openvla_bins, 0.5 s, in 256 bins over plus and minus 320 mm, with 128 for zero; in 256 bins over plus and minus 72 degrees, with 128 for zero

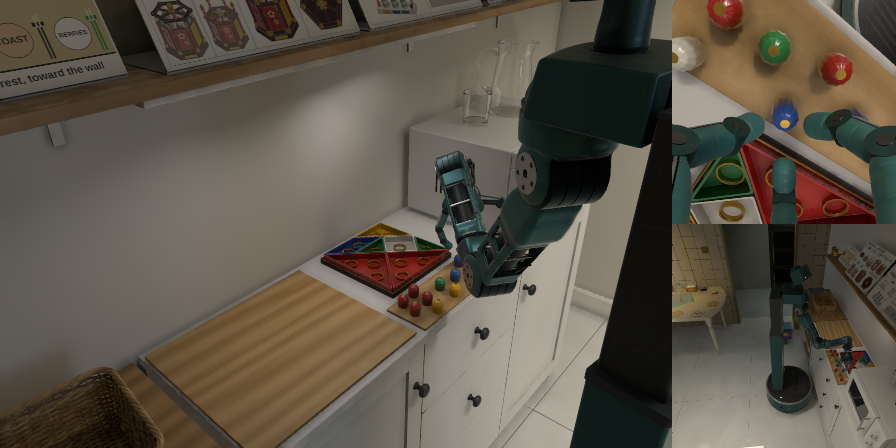R 313 51 1363, 4 88 47, -62 39 -68, 34, tips 0 -25 153, 22 13 153, -22 13 152. Base. Camera 1568, -4 -88 -47

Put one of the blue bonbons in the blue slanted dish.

129 136 131 128 128 128 59 128 128 128 128 128 128 128 128 128 128 128 128
